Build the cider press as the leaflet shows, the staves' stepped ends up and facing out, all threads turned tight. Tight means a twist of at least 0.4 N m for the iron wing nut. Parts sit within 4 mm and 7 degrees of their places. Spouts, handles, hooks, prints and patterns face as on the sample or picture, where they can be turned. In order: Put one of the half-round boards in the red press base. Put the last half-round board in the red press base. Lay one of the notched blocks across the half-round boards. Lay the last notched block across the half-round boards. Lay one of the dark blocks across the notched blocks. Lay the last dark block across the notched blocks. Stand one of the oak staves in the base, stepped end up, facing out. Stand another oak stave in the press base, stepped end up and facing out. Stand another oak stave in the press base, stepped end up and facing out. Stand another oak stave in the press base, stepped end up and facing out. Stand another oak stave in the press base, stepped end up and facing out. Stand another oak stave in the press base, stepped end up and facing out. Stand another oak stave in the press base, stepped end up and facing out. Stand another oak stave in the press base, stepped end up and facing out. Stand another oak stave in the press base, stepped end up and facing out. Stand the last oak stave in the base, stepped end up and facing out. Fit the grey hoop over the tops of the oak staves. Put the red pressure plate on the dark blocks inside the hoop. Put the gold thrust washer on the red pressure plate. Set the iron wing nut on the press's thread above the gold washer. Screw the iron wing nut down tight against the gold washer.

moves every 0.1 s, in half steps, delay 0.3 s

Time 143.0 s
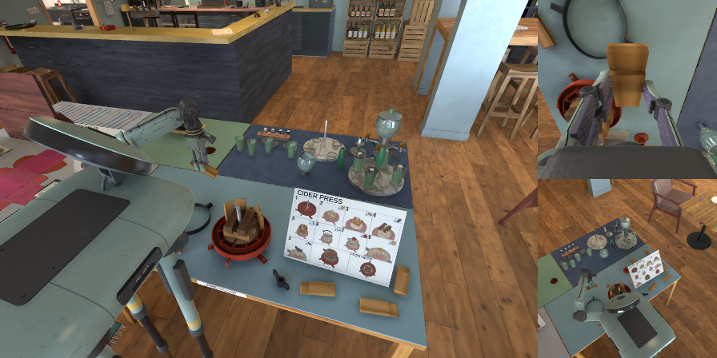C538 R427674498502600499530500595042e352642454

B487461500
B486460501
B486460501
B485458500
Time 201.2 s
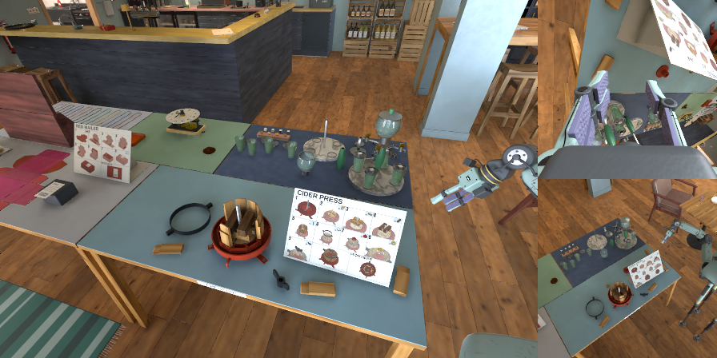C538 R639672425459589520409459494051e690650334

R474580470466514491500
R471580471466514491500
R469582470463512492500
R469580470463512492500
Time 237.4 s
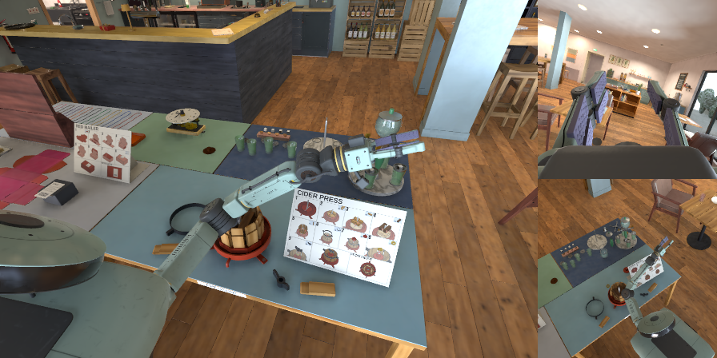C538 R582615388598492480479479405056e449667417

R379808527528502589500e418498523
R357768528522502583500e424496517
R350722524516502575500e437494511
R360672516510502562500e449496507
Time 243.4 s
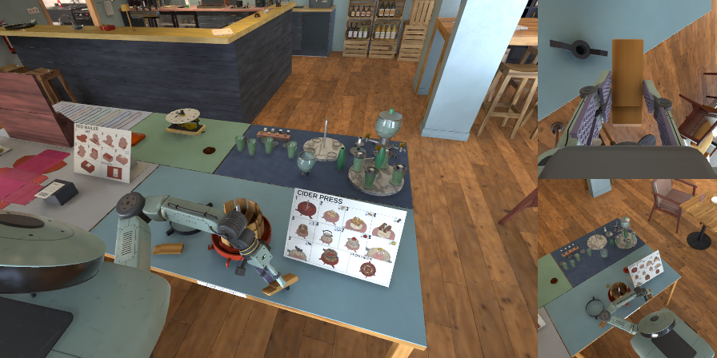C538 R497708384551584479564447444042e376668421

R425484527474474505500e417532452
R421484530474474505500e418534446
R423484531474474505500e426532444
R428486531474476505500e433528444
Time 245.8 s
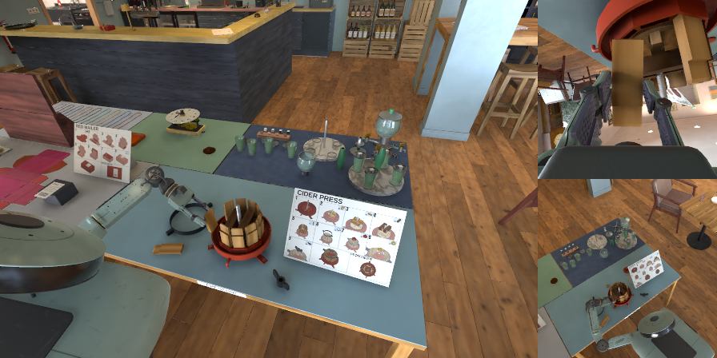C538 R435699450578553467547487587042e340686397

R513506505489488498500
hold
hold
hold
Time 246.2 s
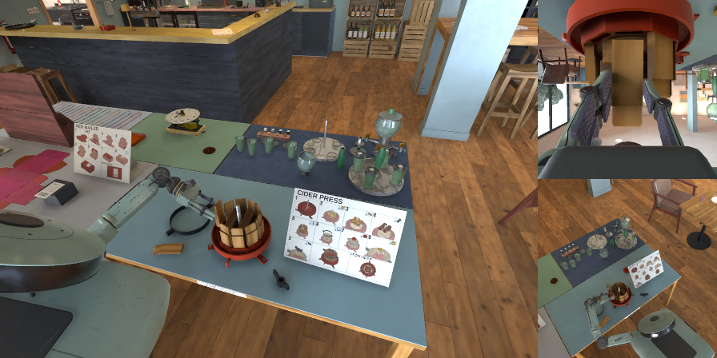C538 R440702457584547472531500595042e342691399

R500506500
R500512500
R500516500
R500520500
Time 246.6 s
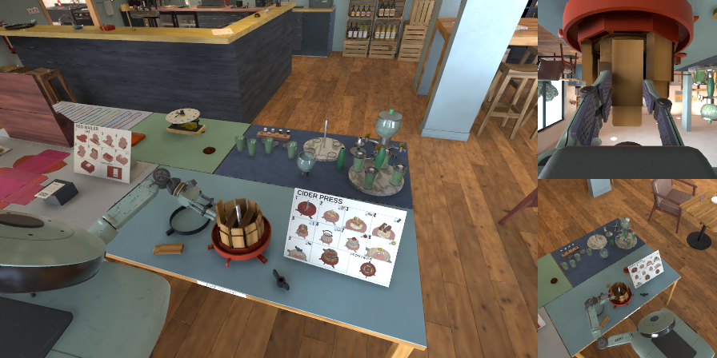C538 R440702457584547473531501595042e342692398

R500522500
R500524500
R500526500
R500524500
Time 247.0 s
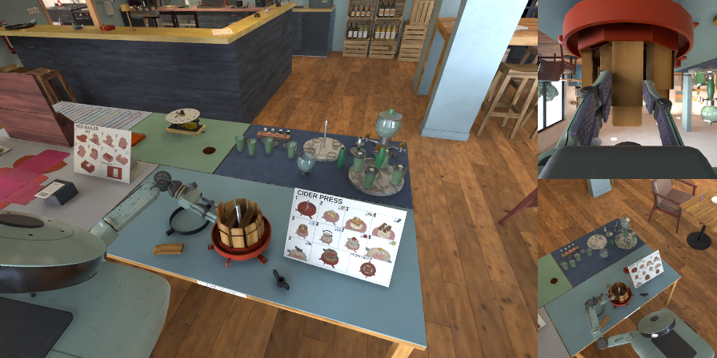C538 R440706457584547473531501595042e342694398

R500514500
R500504500
hold
hold
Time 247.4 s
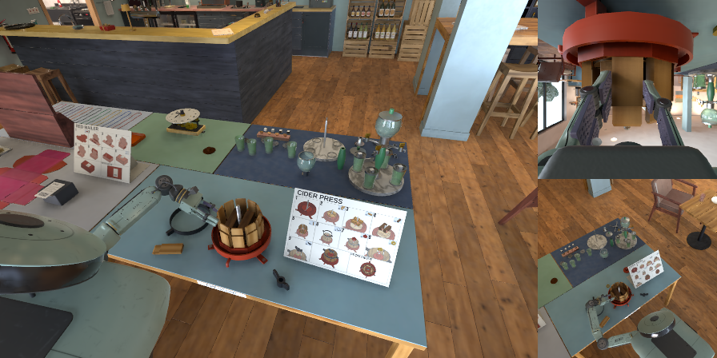C538 R440711457584547473531501595042e342697398

R500500500500500500510
R500500500500500500505
hold
hold
R488494504
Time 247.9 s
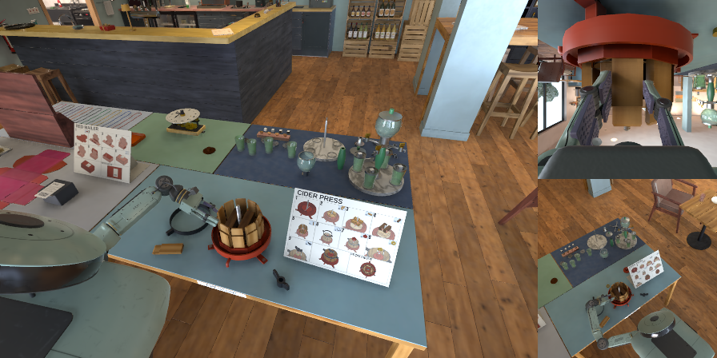C538 R440711457584547473531501595046e342697398

R466482510e493484496
R445478507502496508500e480462483
R432486497504492524500e469446470
R429496483505490534500
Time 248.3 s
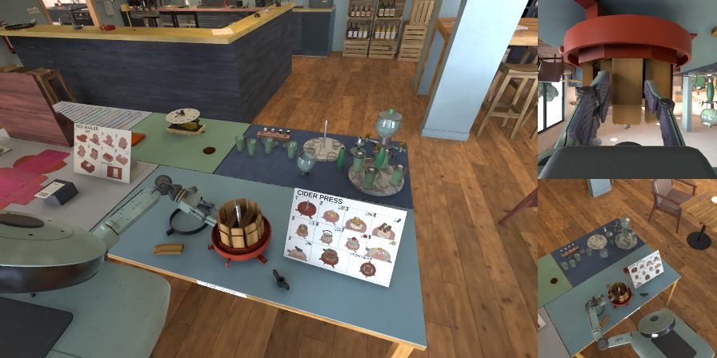C538 R437709458584547473531501595047e341696397

R428504476506490536500
R429510471504490535509
R430516469505488534500
R428520468507488535500e473446444
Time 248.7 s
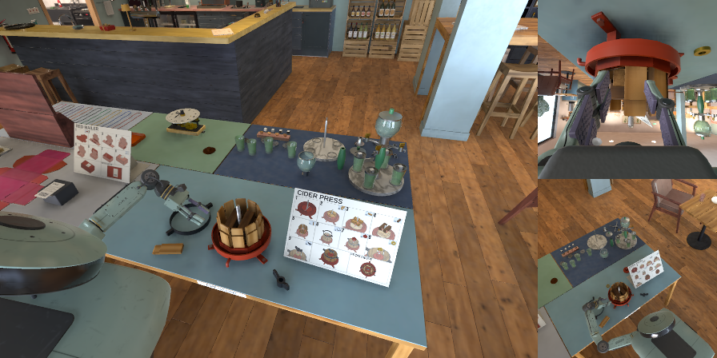C538 R422708455573565481523503597047e334684389

R426524467504490535500e477446444
R428528468504490535500e484448449
R430532469504490535500
R431534471506488536500
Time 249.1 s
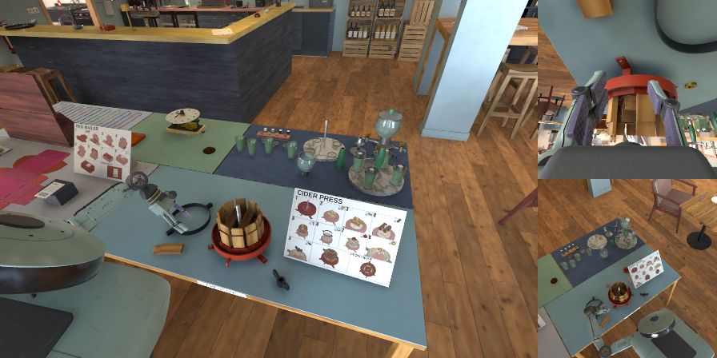C538 R406712448555583490514503599056e328672376

R435536473506488536500
R445538479504490533500
R464538486502492527500
R483530494503494518500e507478500
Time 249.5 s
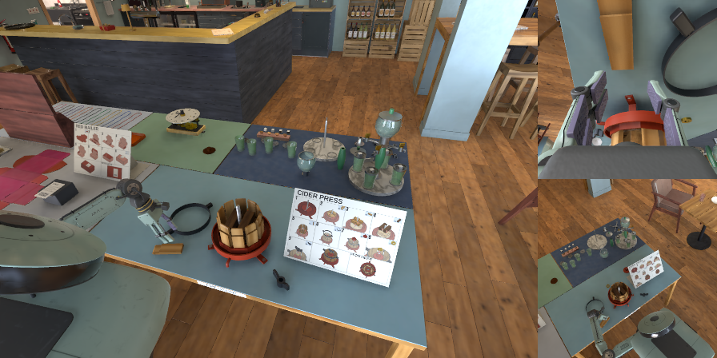C538 R391720442532595497504501600056e326664365

R494514499501498510500
hold
hold
R502524501
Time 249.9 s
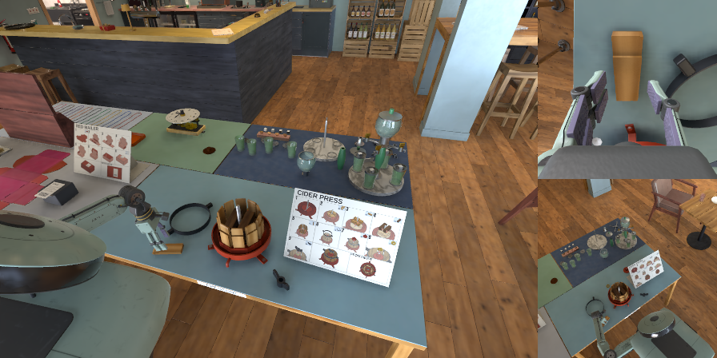C538 R385726440518598500499500600056e326659363

R503544499
R500542500
R500528500
hold
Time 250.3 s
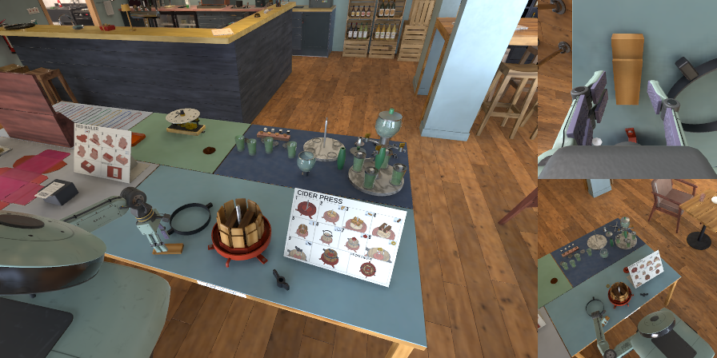C538 R386731440517598500500500600056e326661364

R500504500
hold
R500500500500500500460
R500500500500500500460
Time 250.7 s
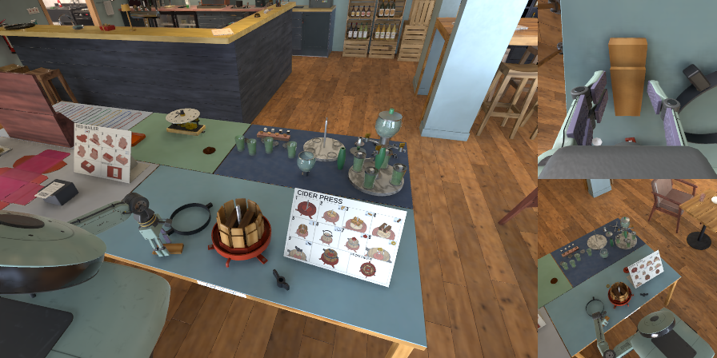C538 R386734440517598500500500600056e326663365

R500500500500500500460
R500500500500500500460
R500500500500500500460
R500500500500500500490
R500500500500500500490
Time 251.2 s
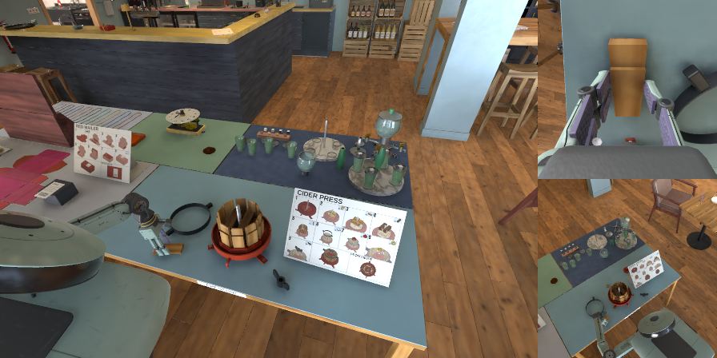C538 R386734440517598500500500600042e326663365

R500500500500500500490
hold
hold
hold
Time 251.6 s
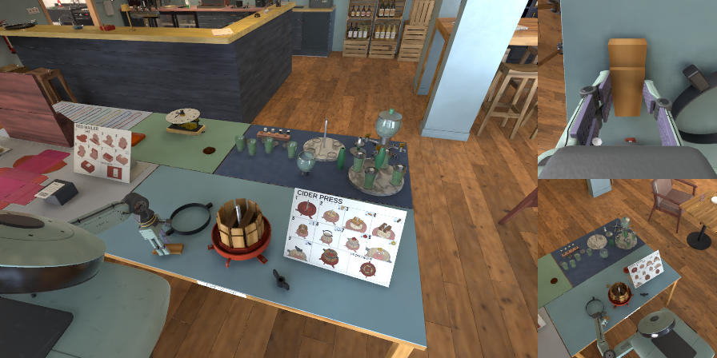C538 R386734440517598500500500600042e326663365

hold
R500484500504504500500e501486491
R502466501511510502500
R505462503518518501500
R510468503522524502500
R513472505525526501500
R516474505527528502500
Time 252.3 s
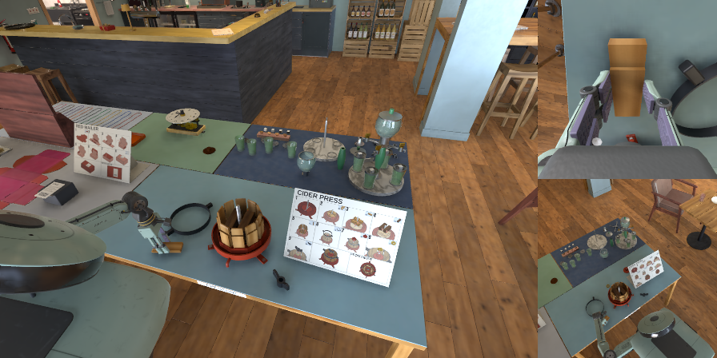C538 R386729440517598506507493599042e325661362

R517478503527528502500
R519480504527528502500
R519480504525528501500e492512474
R519478504525528501500
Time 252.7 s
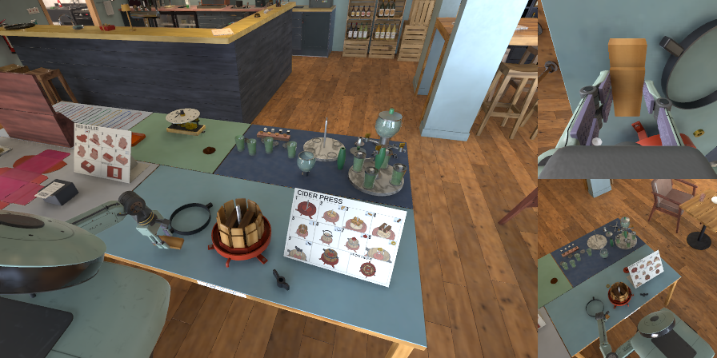C538 R389724441517597520525476594042e323662356

R519478504527528502500
R520478505527528502500
R519480504525528501500
R520480505526528499500
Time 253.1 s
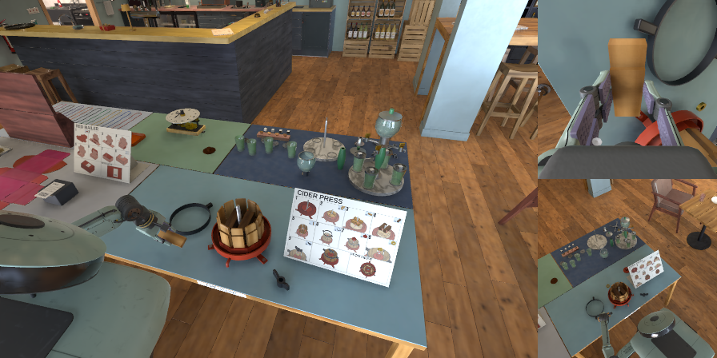C538 R393719442522592534544460580042e322666350

R520480505528528500500e493532477
R520480505527528502500e495526481
R521480503525528501500
R521480503525528501500
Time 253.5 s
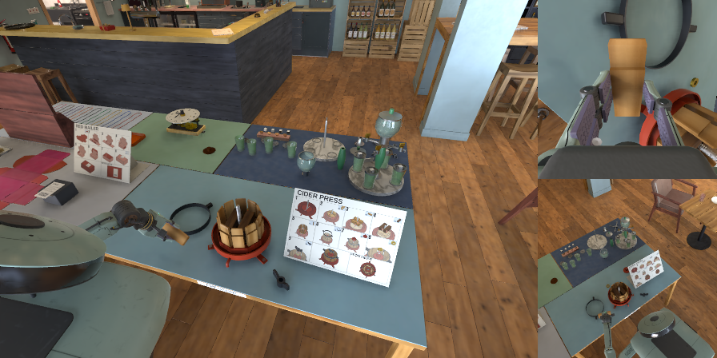C538 R397715443529584546560446559042e320673346

R521480503525528501500
R523480504528528500500
R522482506528528500500
R521482503527528502500e500542493
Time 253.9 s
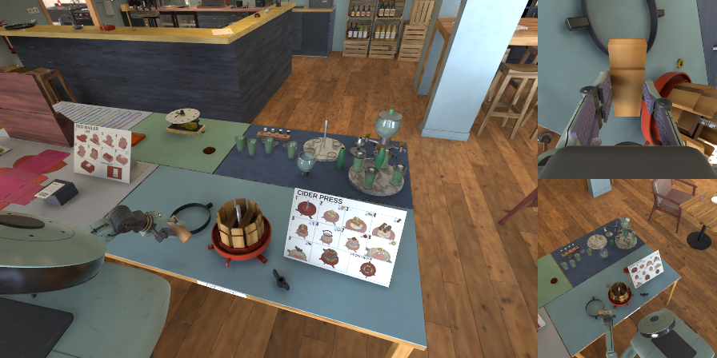C538 R402710444539574554571438534042e319680343

R522482502525528501500e502538497
R525482501525528501500e503538499
R526484499527528502500
R527486498527528502500
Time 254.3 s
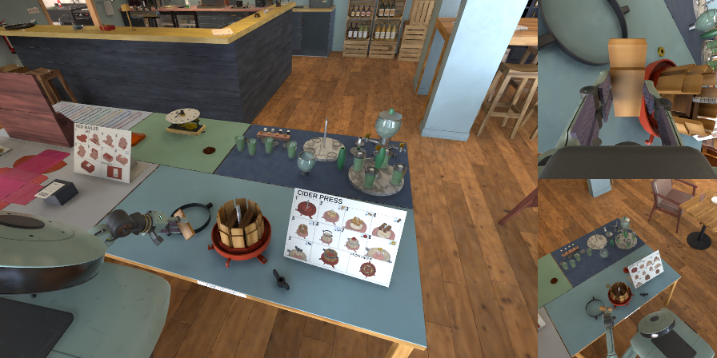C538 R407706445550564559576435505042e319690341

R526486495527526502500
R528486496527526502500
R529488494529526501500
R530490492529526501500
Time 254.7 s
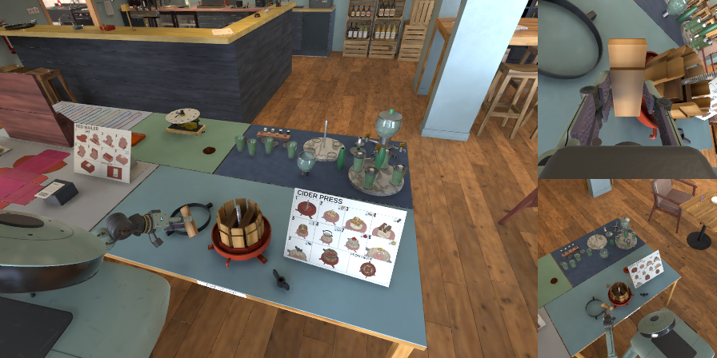C538 R412703444562553559575438477042e320700342

R531490491528526503500
R533492492528526503500e512540514
R535494493529526501500
R533496492529524501500
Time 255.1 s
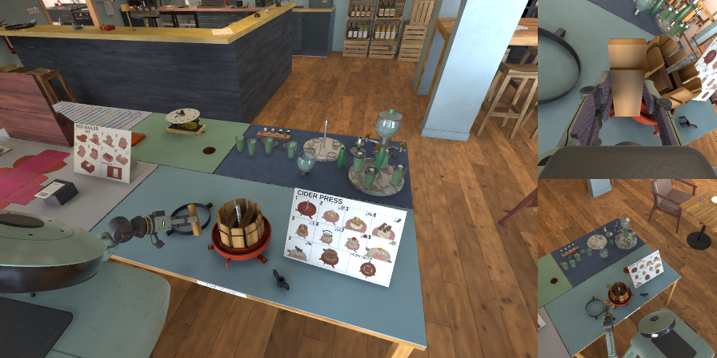C538 R419700443572541556569447450042e323711344

R535498493530524504500
R536502494530524504500
R538506495531522502500
R537508497529522501500
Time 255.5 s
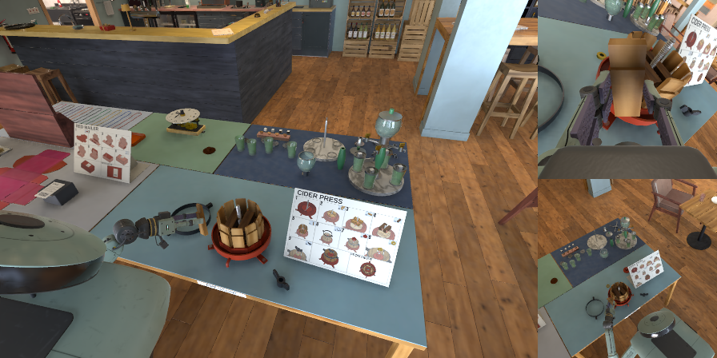C538 R426699441581531549558463428042e327721348

R536510498529524501500e527540525
R532512501531522502500
R528512503527518502500
R523512504521516503500
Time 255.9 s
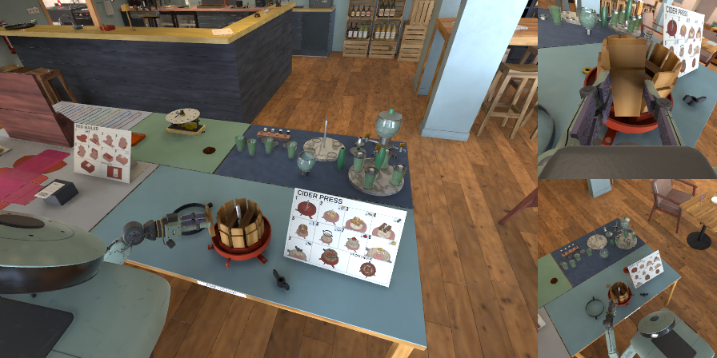C538 R435700440589523540544482412042e333731353

R512508503512510503500
hold
hold
hold
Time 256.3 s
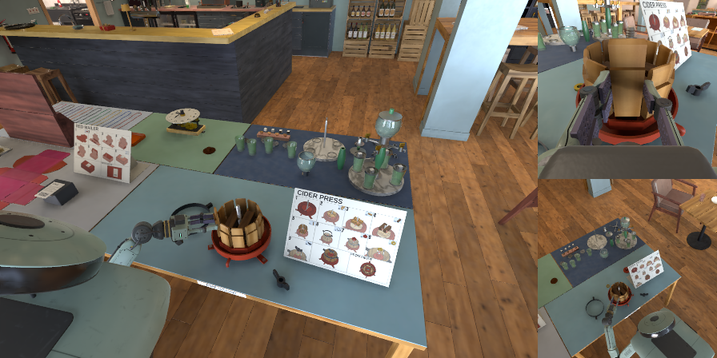C538 R440703441593518531532500405042e338737358

hold
R500506500
R500512500
R500518500
R498520499
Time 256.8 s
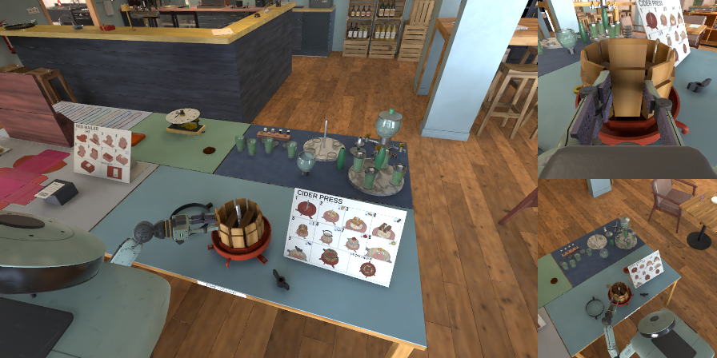C538 R440704441593518531532500405042e338737357

R500522500
R500524500
R500526500
R500524500e507512488
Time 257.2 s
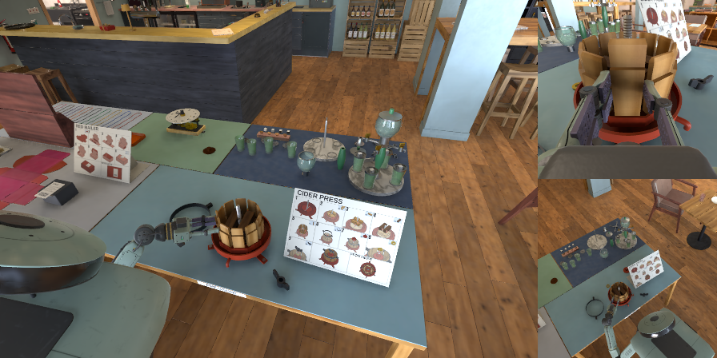C538 R440708441593518531532500405042e340740355

R500514500e502504492
Re499500497
hold
hold
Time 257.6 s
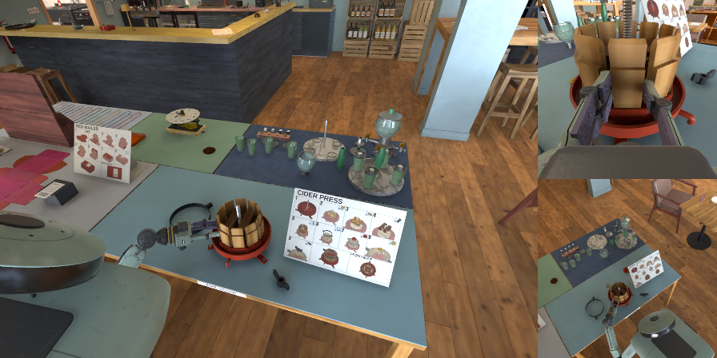C538 R440712441593518531532500405042e341743353

R500502500500502500510
R500502500500502500505
R500500500500500500500
hold
R488498497
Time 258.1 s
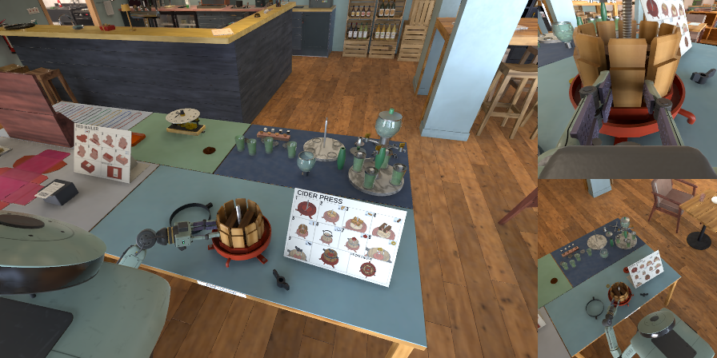C538 R440713441594518531531500405046e341743353

R464494490499500502500
R452492499495496509500e474470485
R453490523489492519500e453434516
R462492547483490525500e448408548
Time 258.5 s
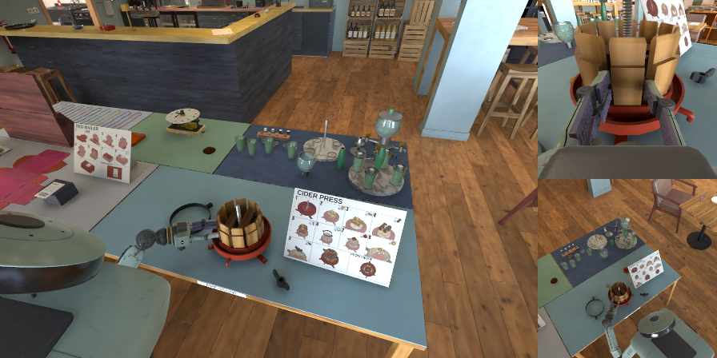C538 R437712440593518531531500405047e341743351

R475494562481490528500
R482496569483488529500
R487498569483488529500
R491500569483488529482e493396578
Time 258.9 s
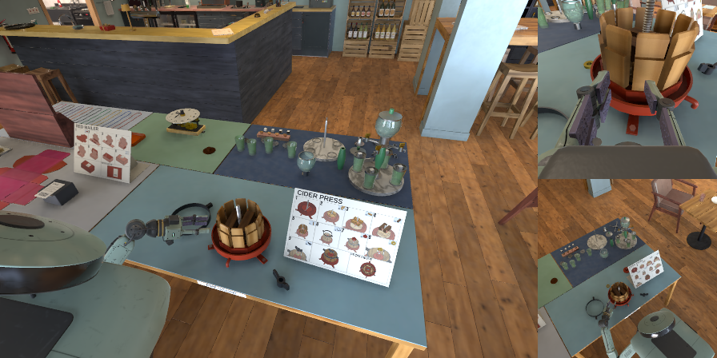C538 R428710449586538534538495408047e331725359

R497502568483488529500e503396576
R499504564481488528500e514404574
R499506564481488528500
R499510564481488531500
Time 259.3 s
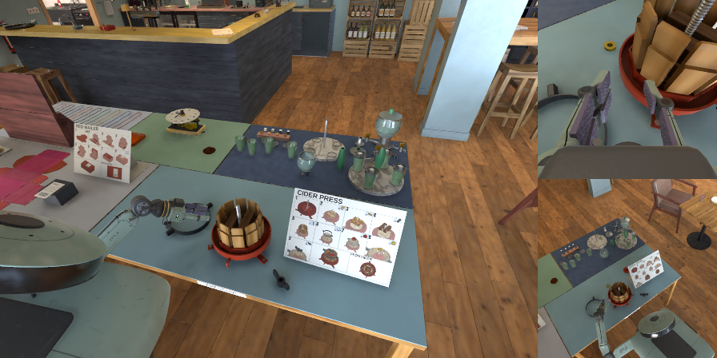C538 R426710464573560533547492412039e329703376

R498512562481488531500
R496514558483488529500
R494516557483490529500e555436561
R493518559483490529500
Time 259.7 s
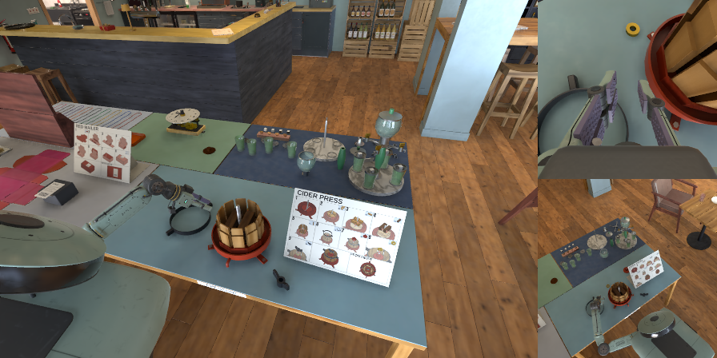C538 R426712478555579528556491418029e337686392

R491520558481488531500
R490526555481488531500
R489528554483488529500
R488530551481490528500
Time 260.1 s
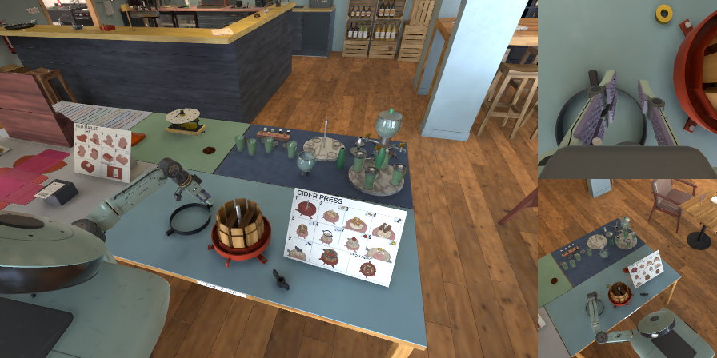C538 R424716490534592519564492424029e351674406

R488532544483490529500
R491534534484490527500
R493532519486492524500
R496524507490494517500
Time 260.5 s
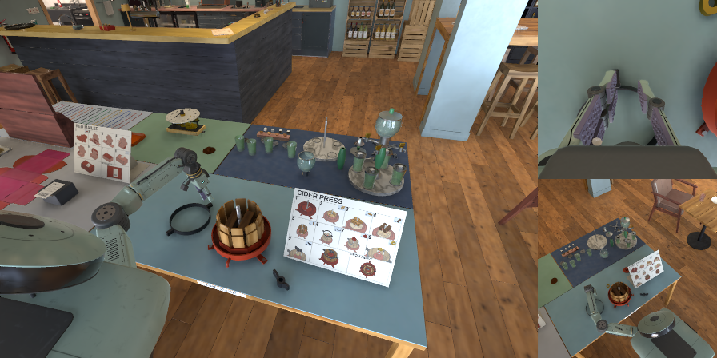C538 R422721501513599507571496430029e370670418

Re520492505
R500504500501500503500
hold
hold
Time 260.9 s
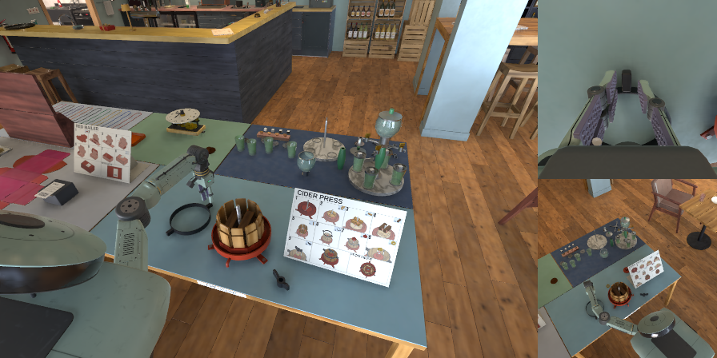C538 R421726504501600500575499433029e381670423

R499528502
R499554502
R498552499
R500532500
